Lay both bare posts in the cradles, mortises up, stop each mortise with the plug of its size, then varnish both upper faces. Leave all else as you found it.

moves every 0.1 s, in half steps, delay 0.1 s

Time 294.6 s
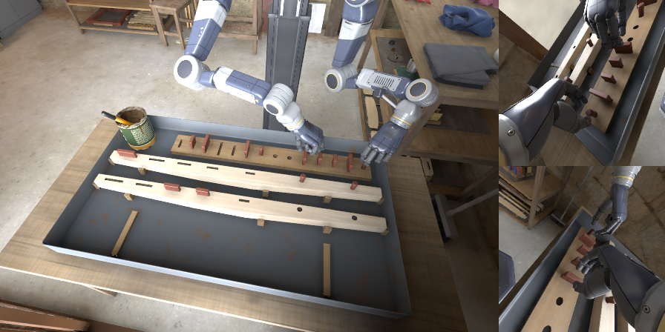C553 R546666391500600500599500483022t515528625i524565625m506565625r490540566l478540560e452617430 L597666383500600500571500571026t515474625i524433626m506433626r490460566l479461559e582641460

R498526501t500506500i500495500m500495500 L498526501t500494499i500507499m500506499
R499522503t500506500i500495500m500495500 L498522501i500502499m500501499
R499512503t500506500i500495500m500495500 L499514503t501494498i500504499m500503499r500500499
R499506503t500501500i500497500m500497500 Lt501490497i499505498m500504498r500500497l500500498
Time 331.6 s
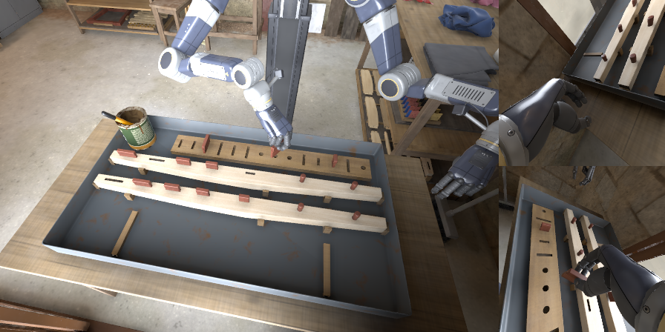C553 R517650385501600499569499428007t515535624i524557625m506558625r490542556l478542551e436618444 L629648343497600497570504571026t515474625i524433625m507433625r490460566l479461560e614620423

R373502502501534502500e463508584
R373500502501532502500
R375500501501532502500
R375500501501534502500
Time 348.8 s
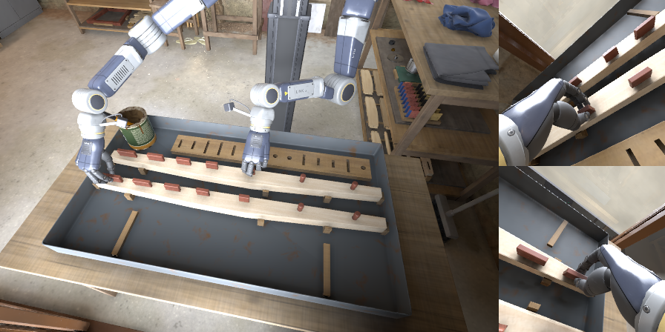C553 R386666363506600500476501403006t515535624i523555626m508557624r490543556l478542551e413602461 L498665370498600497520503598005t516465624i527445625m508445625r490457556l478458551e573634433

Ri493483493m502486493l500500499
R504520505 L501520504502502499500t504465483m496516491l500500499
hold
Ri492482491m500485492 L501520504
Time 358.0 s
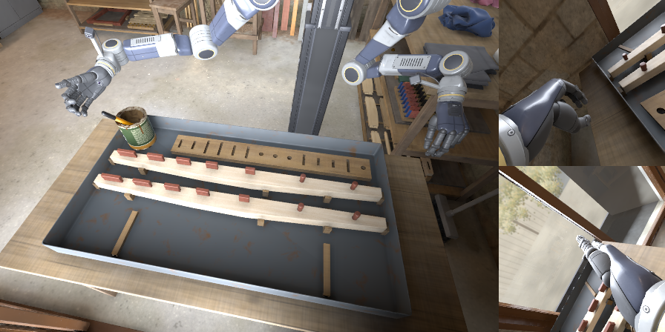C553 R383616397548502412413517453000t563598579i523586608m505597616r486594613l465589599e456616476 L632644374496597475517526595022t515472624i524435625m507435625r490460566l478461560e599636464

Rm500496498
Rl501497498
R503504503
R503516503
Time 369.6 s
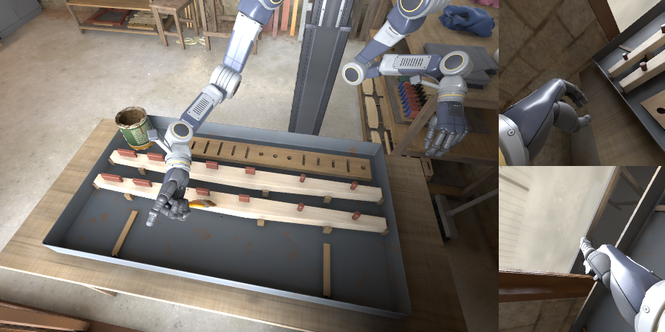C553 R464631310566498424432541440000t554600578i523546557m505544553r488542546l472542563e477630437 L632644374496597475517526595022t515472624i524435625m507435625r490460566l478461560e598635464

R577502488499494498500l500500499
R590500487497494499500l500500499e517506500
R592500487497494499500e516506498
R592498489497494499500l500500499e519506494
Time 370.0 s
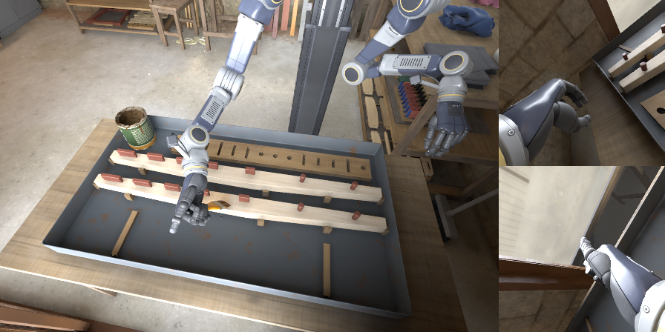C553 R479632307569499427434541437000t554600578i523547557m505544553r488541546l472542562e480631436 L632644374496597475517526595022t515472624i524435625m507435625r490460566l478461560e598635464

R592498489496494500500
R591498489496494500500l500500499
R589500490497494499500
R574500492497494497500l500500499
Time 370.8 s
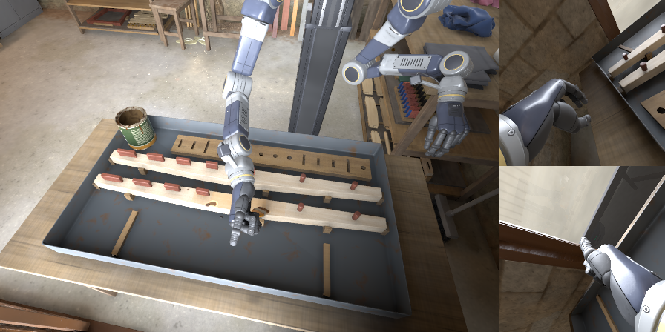C553 R508632302574499433439542432000t554600578i523547557m505544553r488541546l472542561e487632432 L632644374496597475517526595022t515472624i524435625m507435625r490460566l478461560e598635464

R428498514496506500500e476498514
R415498515496506501500
R414498516498506501500
R414498517498506501500
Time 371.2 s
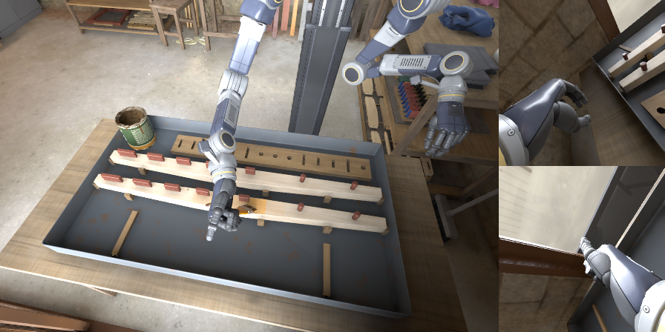C553 R493632304571498430436542435000t554600578i523547557m505544553r488541546l472541562e482632435 L632644374496597475517526595022t515472624i524435625m507435625r490460566l478461560e599636464

R412498518498506501500
R414498516496506501500
R414498516496506501500
R429498516498504501500
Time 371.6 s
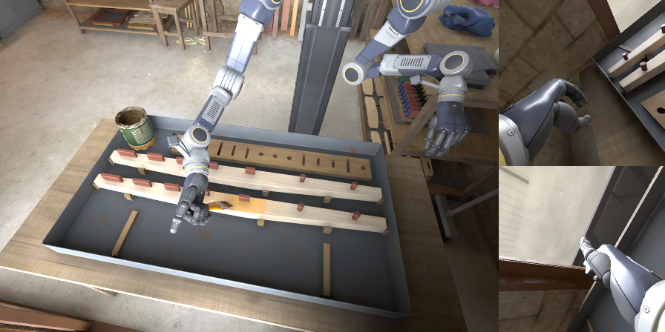C553 R474632307567498426433542438000t554600578i523547557m505544553r488541546l472541562e479631437 L632644374496597475517526595022t515472624i524435625m507435625r490460566l478461560e599635464

R447498513e483492500
R470492506496502501500e485492500
R489482500e491494499
R500464500e492494497
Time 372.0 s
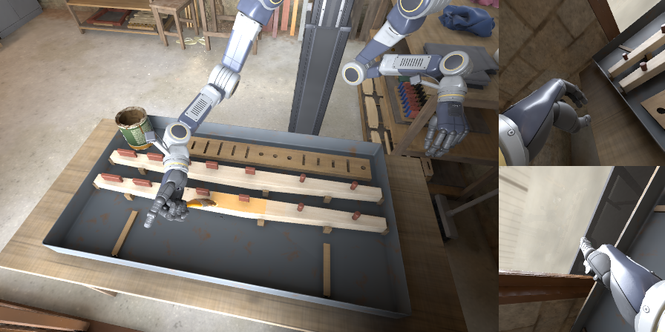C553 R461632310565498424432542440000t554600578i523547557m505544553r488541546l472541561e475629437 L632644374496597475517526595022t515472624i524435625m507435625r490460566l478461560e599635464

R503444501
R505446513
R509464527
R511482543
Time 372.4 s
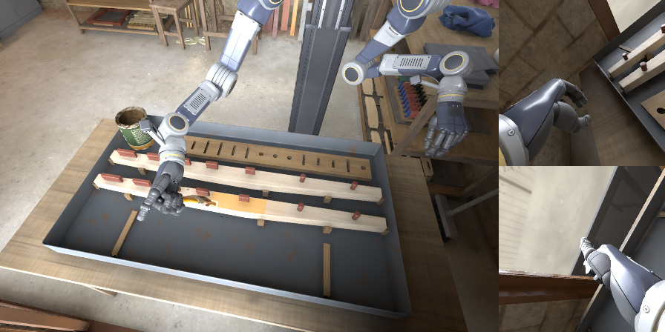C553 R462621311565498424431541440000t554600578i523546557m505544553r487541546l472542561e474629439 L632644374496597475517526595022t515472624i524435625m507435625r490460566l478461560e598635464

R515492559
R518496566
R518498566
R515498559
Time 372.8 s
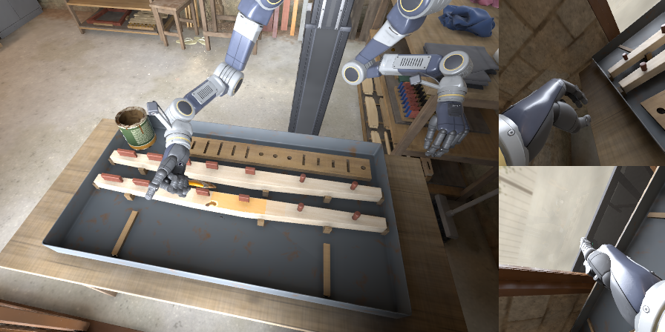C553 R464620322565498424431541440000t554600578i523546557m505544553r487541546l472542561e479633446 L632644374496597475517526595022t515472624i524435625m507435625r490460566l478461560e598635464

R513498549
R510504535
R505514524
R505526517500498500500
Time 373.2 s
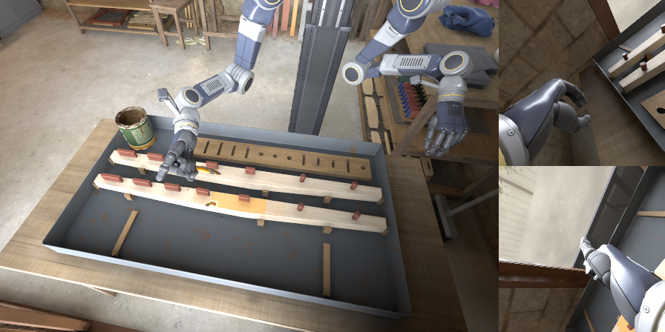C553 R467620333565498424431541440000t554600578i523546557m505544553r487541546l472542561e488637453 L632644374496597475517526595022t515472624i524435625m507435625r490460566l478461560e598635464

R504540516
R503540514
R502530510
R500518506
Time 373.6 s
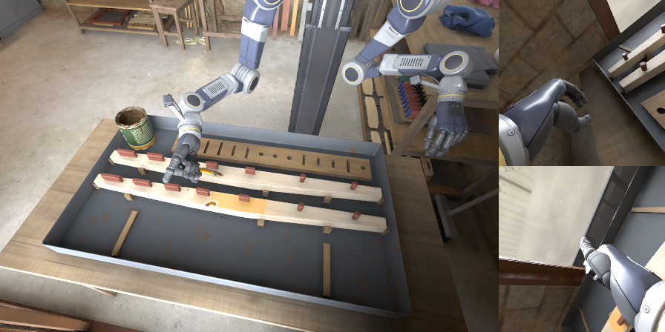C553 R468628336565497424432541439000t554600578i523546557m505544553r487541546l472542561e493639456 L632644374496597475517526595022t515472624i524435625m507435625r490460566l478461560e599635464

R501506504
hold
hold
hold
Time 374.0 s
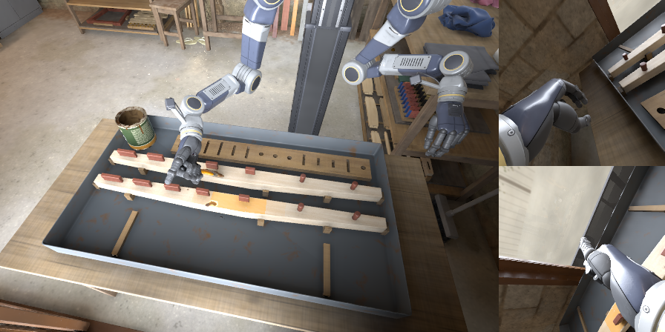C553 R468630336565498424432541440000t554600578i523546557m505544553r488541546l472542561e494639456 L632644374496597475517526595022t515472624i524435625m507435625r490460566l478461560e598635464

R505504496e493500503
R514508492500498500500
R537506489l500500499
R562504488498496501500
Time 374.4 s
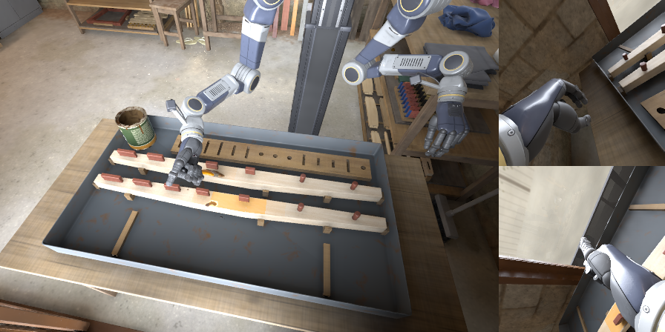C553 R469631335566499425432541439000t554600578i523547557m505544553r488541546l472541561e493639456 L632644374496597475517526595022t515472624i524435625m507435625r490460566l478461560e599636464

R582500489498494501500
R588500488497494499500l500500499
R590500487495494498500
R590500487497494499500
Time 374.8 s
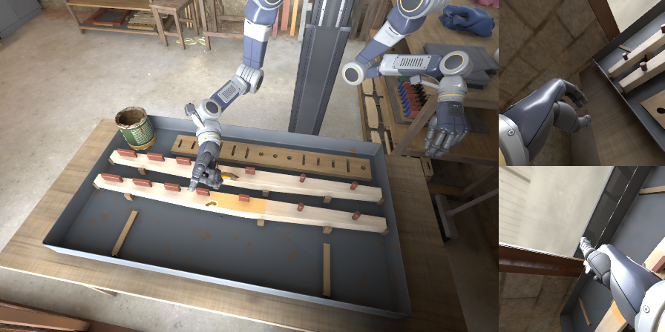C553 R485632333569500428434541437000t554600578i523547557m505544553r488541546l472541561e497640457 L632644374496597475517526595022t515472624i524435625m507435625r490460566l478461560e599636464

R592500487497494499500l500500499
R590500487495494498500
R582498489496494500500
R570498491497496499500l500500499
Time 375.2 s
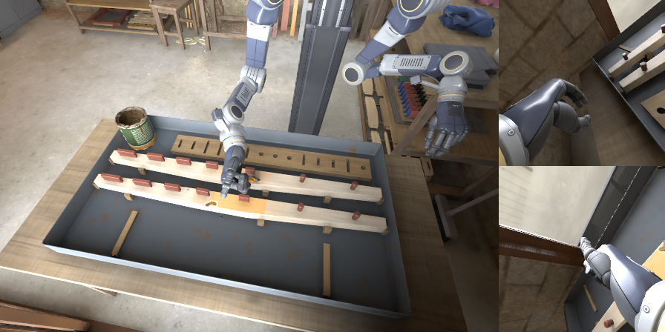C553 R504632329573499431438541434000t554600578i523547557m505544553r488541546l472541560e500640457 L632644374496597475517526595022t515472624i524435625m507435625r490460566l478461560e599636464

R540498497
R507500501
R468500506497502499500
R438500512497504499500
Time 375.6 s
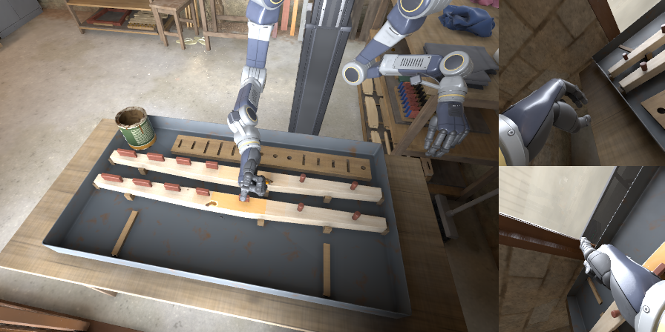C553 R512632328574499433439541432000t554600578i523547557m505544553r488541546l472541560e501640456 L632644374496597475517526595022t515472624i524435625m507435625r490460566l478461560e599636464

R422498514496506500500
R417498514496506500500e489498504
R414500516498506501500e483496500
R414500516498506501500e482498499
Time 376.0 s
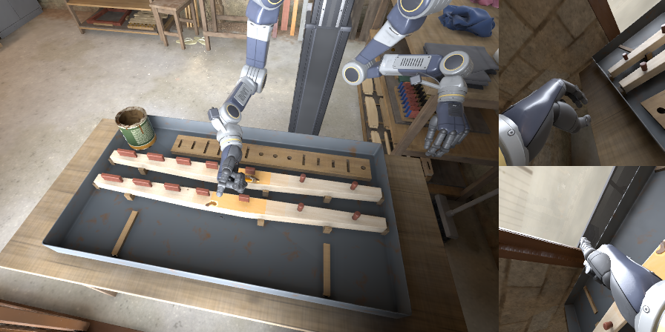C553 R497632331571498430437542435000t554600578i523547557m505544552r488541546l472540561e500640457 L632644374496597475517526595022t515472624i524435625m507435625r490460566l478461560e599635464

R414498516496506501500e480498497
R414498516496506501500
R420498515498506501500
R430498513498506501500
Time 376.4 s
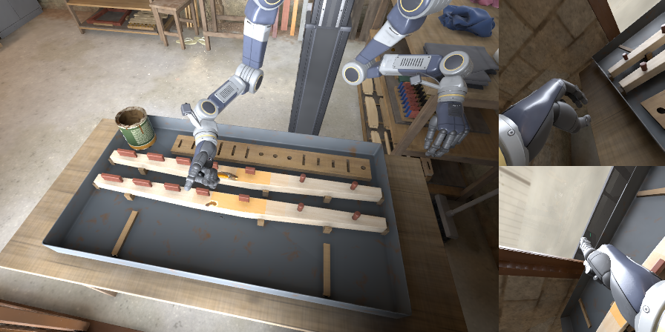C553 R477632334567498426433542438000t554600578i523547557m505544552r488541546l472540561e495639457 L632644374496597475517526595022t515472624i524435625m507435625r490460566l478461560e599635464

R454498508
R478494505
R491476499
R499456496
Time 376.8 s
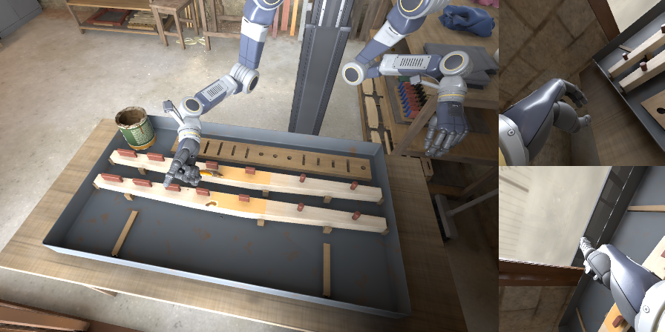C553 R466631335565498424432542440000t554600578i523547557m505544553r488541546l472541560e491638455 L632644374496597475517526595022t515472624i524435625m507435625r490460566l478461560e599636464

R500442496
R496436495498500501500
R482436499
R464442506e456482492
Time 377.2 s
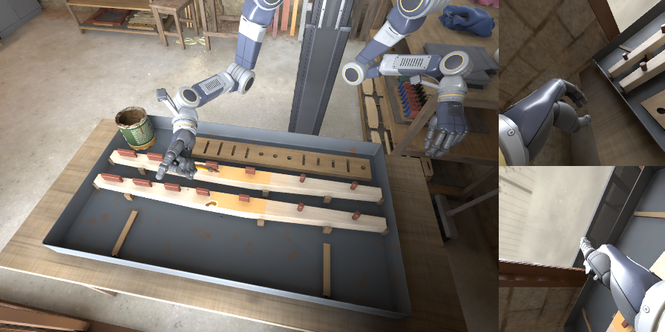C553 R465618334565498424431541440000t554600578i523546557m505544552r487541546l472541560e485637453 L632644374496597475517526595022t515472624i524435625m507435625r490460566l478461560e599635464

R436448513e445476492
R414454517e440472490
R402466520e441470492
R399478522
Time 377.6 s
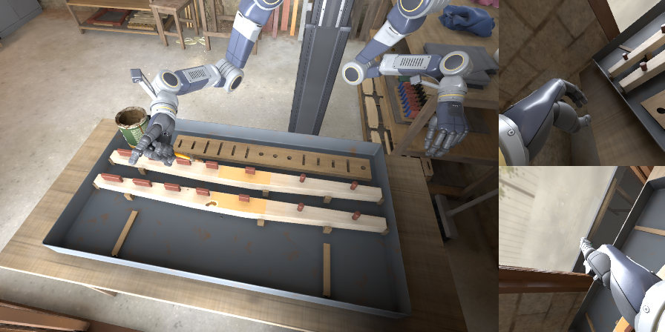C553 R452609336565498424431541440000t554600578i523546557m505544552r487541546l472541560e476632451 L632644374496597475517526595022t515472624i524435625m507435625r490460566l478461560e598635464

R401486532499504503500
R403490548496508506500
R408486576492514512500
R414482602487520516500e507508538
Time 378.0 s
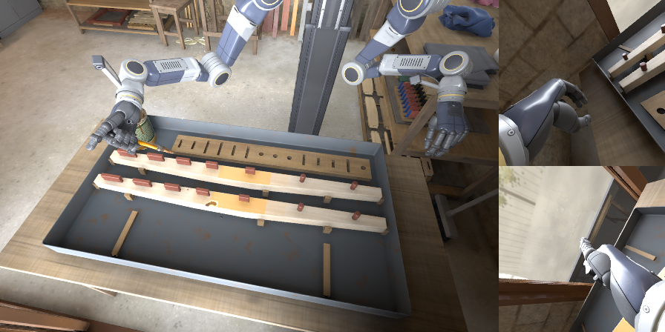C553 R429605343563498423429539441000t554600578i523546557m505544552r487541546l472541560e466627451 L632644374496597475517526595022t515472624i524435625m507435625r490460566l478461560e599635464

R419480621484524519500e521516546
R424478632483526522500e527518541
R427480635484528524500e529516534
R430482632484528524500e524512527
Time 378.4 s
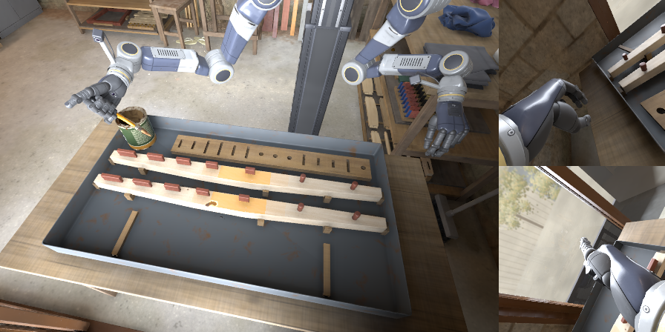C553 R409601369549497413415521452000t554600578i523546557m505544552r487541546l472541560e470630460 L632644374496597475517526595022t515472624i524435625m507435625r490460566l478461560e599635464

R437486622485524521500
R447488608486522519500
R464492577488516513500
R479494545492508507500
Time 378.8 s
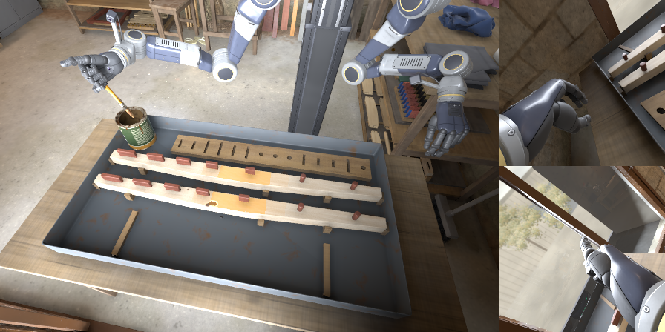C553 R394598396531493405405501468000t554600578i523546557m505544552r487541546l472541560e474632465 L631644374496597475517526595022t515472624i524435625m507435625r490460566l478461560e599635464

R493496520497504503500
R500496506
R503498501
hold
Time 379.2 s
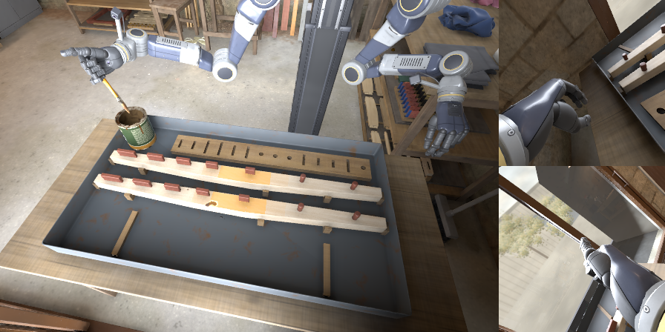C553 R391597402528491404404497473000t554600578i523546557m505544552r487541546l472541560e475632465 L632644374496597475517526595022t515472624i524435625m507435625r490460566l478461560e599635464

hold
hold
R504498499
hold
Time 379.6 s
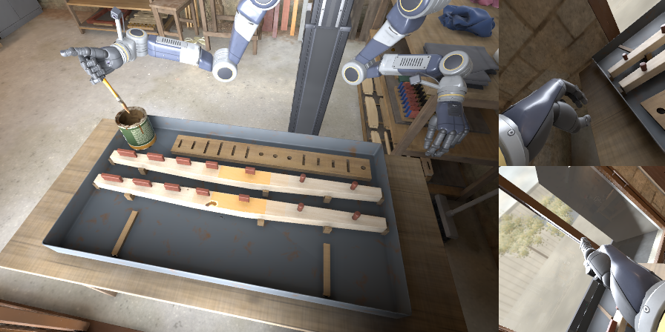C553 R391597402528491404404497473000t554600578i523546557m505544552r487541546l472541560e475632465 L632644374496597475517526595022t515472624i524435625m507435625r490460566l478461560e599635464

R504498500
hold
hold
R501514504497500499500
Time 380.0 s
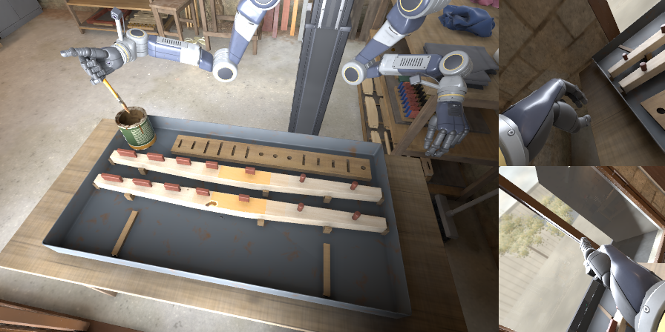C553 R391598401528491404404497472000t554600578i523546557m505544552r487541546l472541560e475632465 L632644374496597475517526595022t515472624i524435625m507435625r490460566l478461560e599635464

R502536506495500498500
R506568504
R509594505497500499500
R509604505e523510497
